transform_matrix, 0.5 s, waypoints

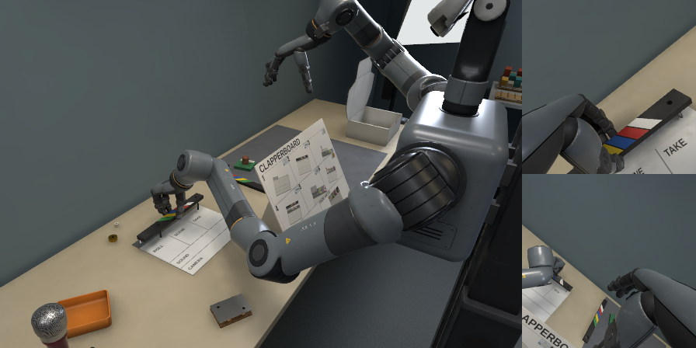R 459 -125 433, 0 0 -100, 100 0 0, 96, tips 17 -13 122, 29 106 123, 6 107 125, -18 107 121. L 707 86 59, 1 1 -100, -100 2 -1, 23, tips 17 -21 124, 25 -60 125, 6 -60 125, -14 -43 56. Base. Camera 52 779 711, 41 -77 -49, -87 -49 4
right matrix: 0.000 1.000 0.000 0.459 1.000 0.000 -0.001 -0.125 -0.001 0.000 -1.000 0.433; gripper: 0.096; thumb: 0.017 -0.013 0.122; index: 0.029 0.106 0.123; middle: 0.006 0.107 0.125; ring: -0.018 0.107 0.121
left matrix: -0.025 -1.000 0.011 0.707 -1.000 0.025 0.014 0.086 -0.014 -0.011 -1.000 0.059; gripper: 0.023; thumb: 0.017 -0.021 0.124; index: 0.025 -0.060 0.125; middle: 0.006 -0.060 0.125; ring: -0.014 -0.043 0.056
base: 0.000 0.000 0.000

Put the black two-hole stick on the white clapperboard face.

right matrix: 0.000 1.000 0.000 0.458 1.000 0.000 0.000 -0.125 0.000 0.000 -1.000 0.433
left matrix: -0.024 -1.000 0.016 0.708 -1.000 0.024 0.009 0.084 -0.010 -0.016 -1.000 0.050; gripper: 0.009; thumb: 0.019 -0.041 0.119; index: 0.024 -0.051 0.122; middle: 0.006 -0.052 0.121; ring: -0.013 -0.043 0.056
